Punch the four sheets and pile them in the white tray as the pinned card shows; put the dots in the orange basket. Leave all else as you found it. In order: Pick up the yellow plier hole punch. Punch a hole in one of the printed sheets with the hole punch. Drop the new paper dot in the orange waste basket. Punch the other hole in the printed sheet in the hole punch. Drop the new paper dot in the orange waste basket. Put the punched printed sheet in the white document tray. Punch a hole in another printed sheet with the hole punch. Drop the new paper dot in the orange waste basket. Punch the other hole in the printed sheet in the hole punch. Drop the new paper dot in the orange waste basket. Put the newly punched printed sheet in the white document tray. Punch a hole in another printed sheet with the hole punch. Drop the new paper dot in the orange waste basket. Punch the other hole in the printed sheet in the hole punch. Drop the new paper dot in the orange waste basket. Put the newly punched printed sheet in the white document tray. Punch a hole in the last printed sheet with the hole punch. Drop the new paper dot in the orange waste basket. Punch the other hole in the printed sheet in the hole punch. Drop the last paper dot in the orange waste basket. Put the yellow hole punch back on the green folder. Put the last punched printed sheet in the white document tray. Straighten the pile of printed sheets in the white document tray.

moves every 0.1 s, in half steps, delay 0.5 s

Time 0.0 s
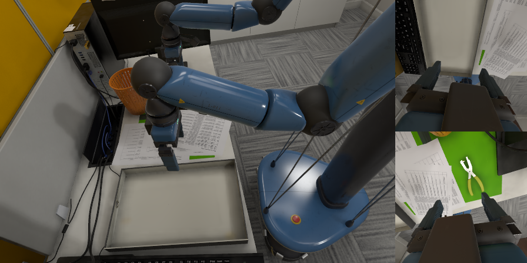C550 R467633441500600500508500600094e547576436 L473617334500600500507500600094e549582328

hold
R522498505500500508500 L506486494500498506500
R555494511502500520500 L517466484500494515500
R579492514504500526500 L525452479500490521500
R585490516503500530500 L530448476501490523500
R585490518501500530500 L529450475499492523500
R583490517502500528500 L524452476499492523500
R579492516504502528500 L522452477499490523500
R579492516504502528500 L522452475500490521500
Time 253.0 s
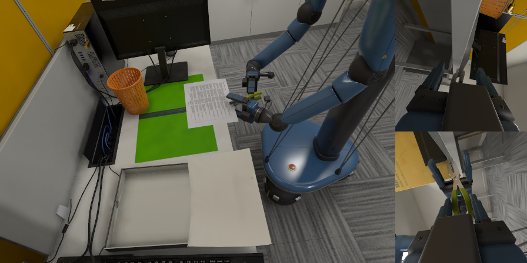C550 R542673441478501402505600500047e610615503 L516671433421502561498400502076e621614397

L525498480499488498500
L514498488500492500500
L506500495
hold
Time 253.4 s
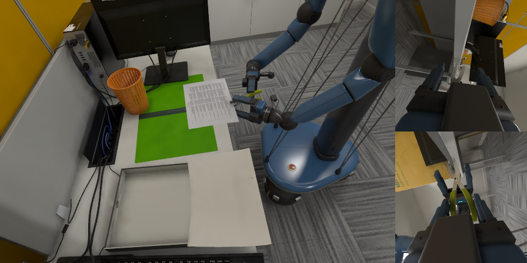C550 R542673441478501402505600500060e610615503 L522671429415504553497400502076e629612397

hold
L500500500500500500460
L500500500500500500460
L500500500500500500460
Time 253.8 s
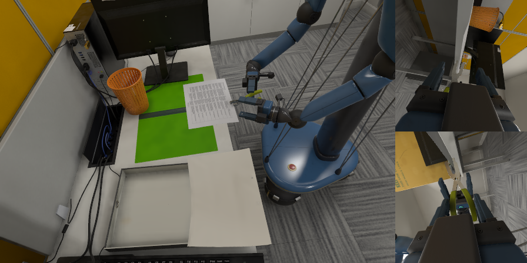C550 R542673441478501402505600500060e610615503 L527670425412506546495400503076e635610396

hold
hold
L500498500500500500460
L500498500500500500460
L500500500500500500462
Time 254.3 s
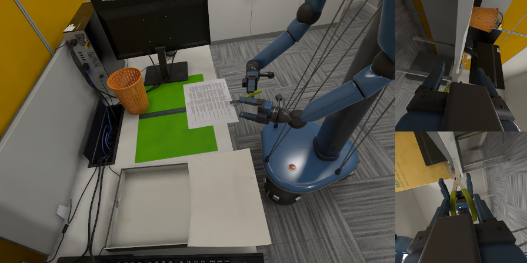C550 R542673441478501402505600500060e610615503 L527670425412506546495400503076e635610396

hold
hold
L499496502496502499500
L500480506478508497500
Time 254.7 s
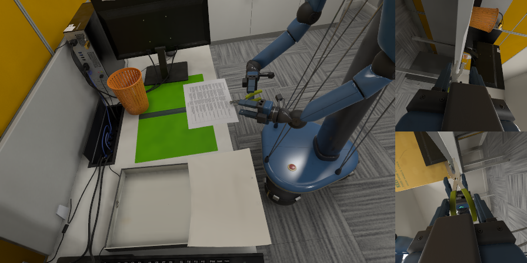C550 R542673441478501402505600500060e610615503 L527670425412506546495400503038e635610396

L501464509457514497500
L501462509451516497500
L500464506455514497500
L500466506457514495500
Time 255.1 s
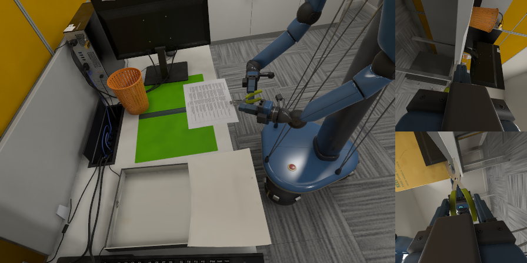C550 R542673441478501402505600500060e610615503 L527670425412506546495400503000e635610396

L498468506459514498500
L494470505461512498500
L490470505461512497500
R506500502 L470470510461514498500
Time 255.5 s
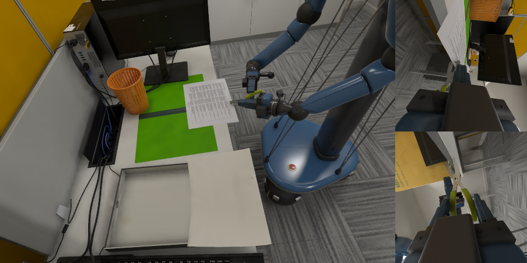C550 R542673441478501402505600500060e610615503 L527664427416521551494405529000e642607397

R510502503 L446472513458514502500
R515502505 L427472513456514501500
R525500508 L412470513455516503500
R535498509 L404468514455516503500
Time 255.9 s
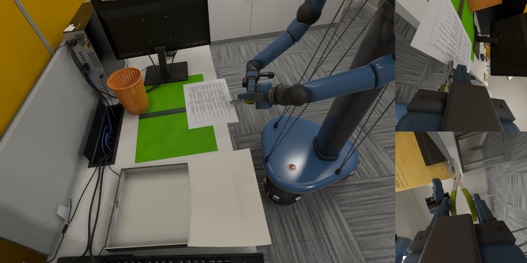C550 R542673441478501402505600500060e610615503 L526656428423541549496421561000e646604393

R539496510501498498500 L402468518455516503500
R533496508 L400466518455516505500
R516498503500500500500 L401466516457518504500
L400466513461516503500
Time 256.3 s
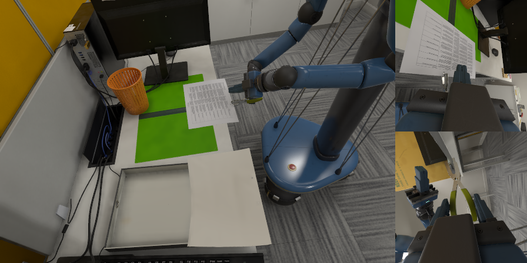C550 R544673441478501402505600500060e612615503 L516650431427554543503440580000e636609391

L398466511467512505500
L400466507475508505500
L399466502486506506500
R502498501 L398464500492504506500
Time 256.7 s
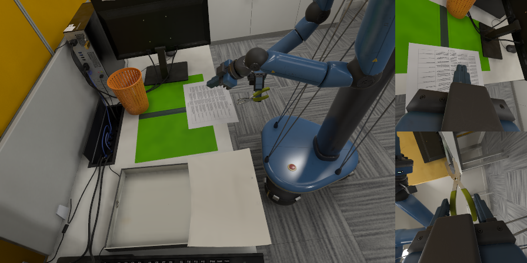C550 R552673443479502402506600500060e620615504 L494643434430565531515471595000e611615395

L396464497498502506500
L397464496502500507500
L397466494502498507500
L401470497503500505500
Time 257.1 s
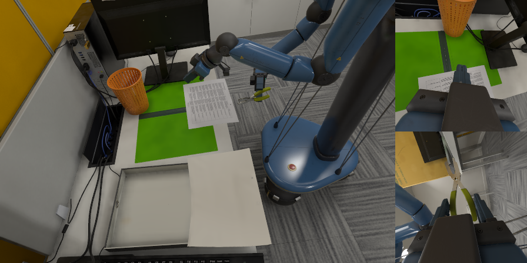C550 R552673443479502402506600500060e621615504 L468635436431569520526498597000e581613403

L407478503
L415486510501500502500
L426496515
L431502519
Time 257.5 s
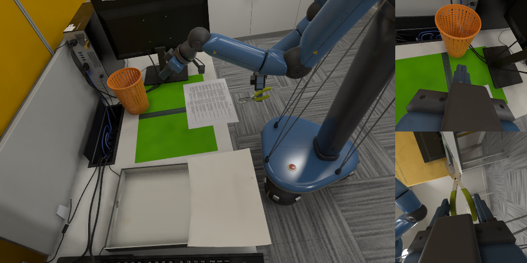C550 R552673443479502402506600500060e621615504 L445627435428567520527500596000e561605406

L433506521
L447506517
L476504509
hold
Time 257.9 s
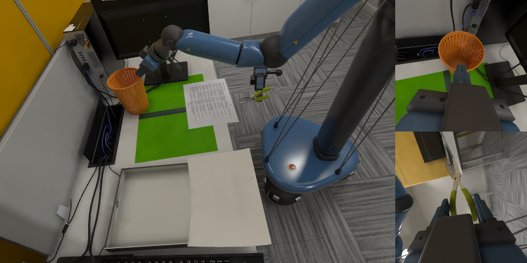C550 R552673443479502402506600500060e621615504 L425623435427565521527500596000e544593409

hold
hold
hold
L500500500
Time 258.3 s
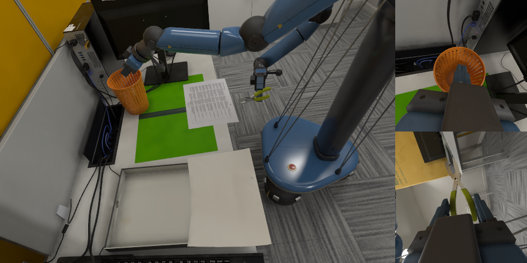C550 R552673443479502402506600500060e621615504 L412624439427565521527500596000e534582411

L500500500
hold
L502500501
hold
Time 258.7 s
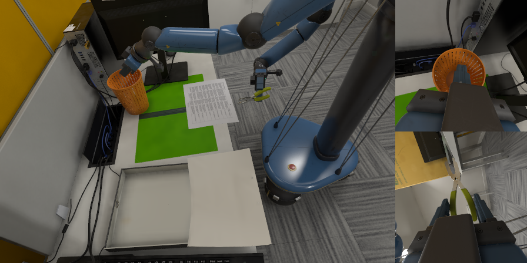C550 R552673443479502402506600500060e621615504 L412624439427565521527500596000e533581411

hold
L500500500500500500536
hold
hold
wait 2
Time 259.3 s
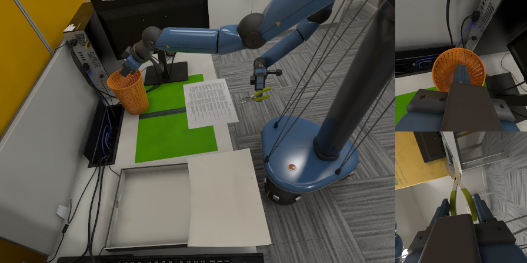C550 R552673443479502402506600500060e621615504 L412624439427565521527500596000e533581411

hold
hold
hold
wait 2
L504500499
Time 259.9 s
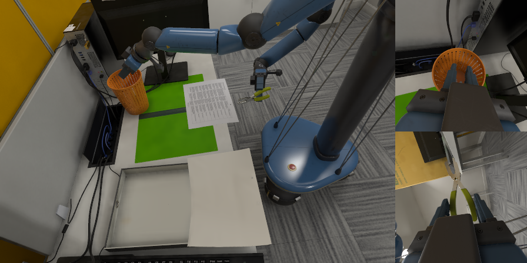C550 R552673443479502402506600500060e621615504 L412624439427565521527500596036e533581411

L532498491
L565498480
L585498474
L594498472
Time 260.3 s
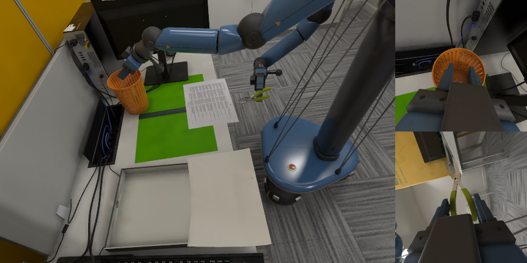C550 R552673443479502402506600500060e621615504 L412624439427565521527500596036e533581411

L599504478499498498500
L603512485498498493500
L603522498497498489500
L603530506496496484500
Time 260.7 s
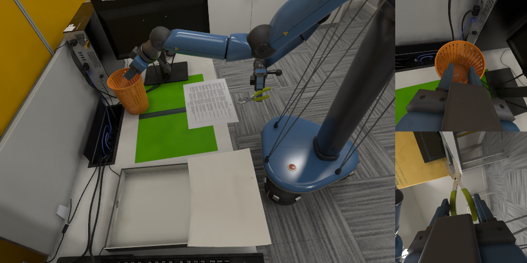C550 R552673443479502402506600500060e621615504 L421624437427565521527500596036e540589409

L603532513496494480500
L602532515496494480500
L603534513496496480500
L603534513496496480500
